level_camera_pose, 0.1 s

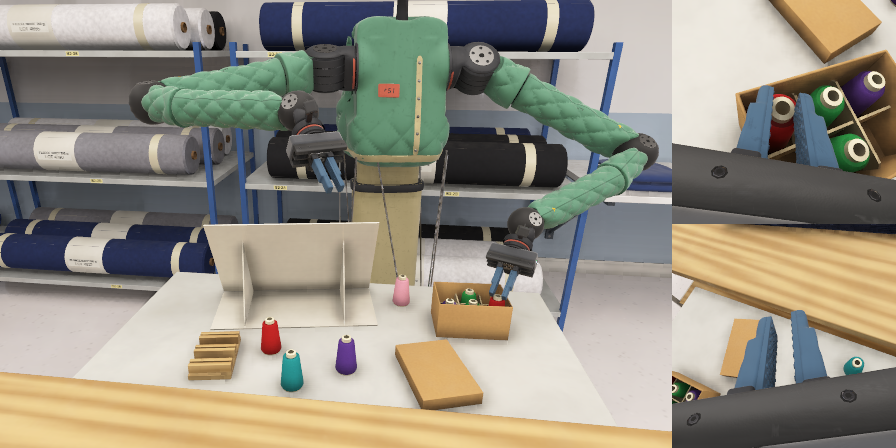R -4 243 852, 37 58 -73, -89 0 -45, 14. L 392 540 964, -47 59 -65, -81 0 58, 18. Base. Camera 653, 0 36 93, 100 0 0
R499561463537558427411500455014 L598635491453559435419500558018 B500500500

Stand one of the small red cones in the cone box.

L598638491453559435419500558000
